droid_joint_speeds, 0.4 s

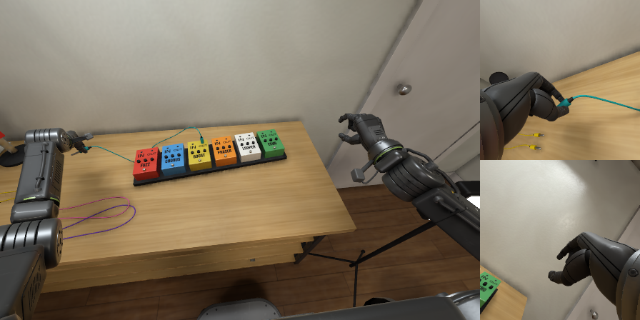R joints -24 63 18 133 -3 -27 66, 502 -331 324, 79 7 -61, 61 6 79, 15, tips 13 20 104, 13 59 105, 5 36 62, -8 34 55, -18 33 50. L joints 46 32 -6 51 14 -51 20, 682 511 155, 21 6 -98, -83 -51 -21, 2, tips 12 -29 104, 14 -50 105, 5 -38 53, -8 -36 47, -18 -35 43. Torso joints 790. Base. Head -6 49. Camera 131 -9 657, 65 -7 -76, -11 -99 0

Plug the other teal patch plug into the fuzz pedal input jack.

[0.00, 0.00, 0.00, 0.00, 0.00, 0.00, 0.00, 0.81, 0.000, 0.000, 0.000, 0.000, 0.000, 0.000, 0.000, 0.000, 0.000, 0.000, 0.000, 0.000, 0.000, 0.000, 0.000, -0.03, -0.17, 0.23, 0.01, 0.10, 0.11, 0.36, 1.00, 0.005, 0.001, 0.002, 0.000, 0.000, 0.000, 0.000, 0.000, 0.000, 0.000, 0.000, 0.000, 0.000, 0.000, 0.000, 0.000, 0.000, 0.000, 0.000, 0.00, 0.00]
